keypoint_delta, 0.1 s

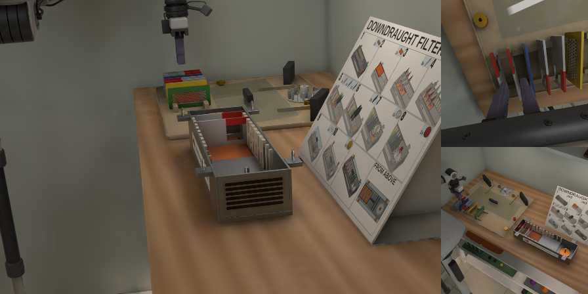R -133 333 1881, 1 100 0, 14 0 -99, 20. Base. Camera 1232, -2 30 95, 100 6 0

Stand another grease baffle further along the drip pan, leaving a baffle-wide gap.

R500504500
